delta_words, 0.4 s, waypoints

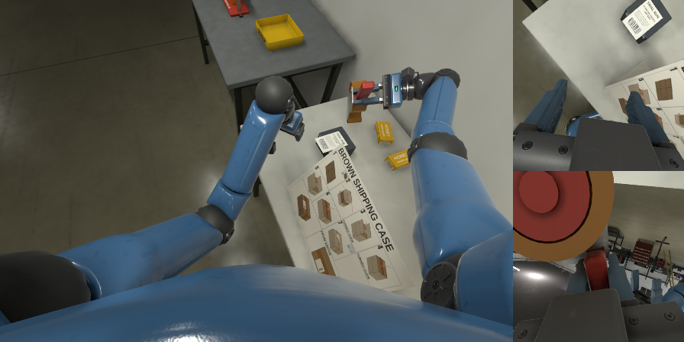R 331 561 582, -89 41 19, 2 46 -89, 26. L 83 546 434, 21 91 35, 87 -1 -50, 80. Base. Head 0 61. Camera 1654, 0 88 48, 100 0 0

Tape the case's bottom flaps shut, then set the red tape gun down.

R left 67 up 38 away 71 tipnear 10 cw 15 tipleft 12 close 26 L right 0 tipaway 0 B500500500 E501500
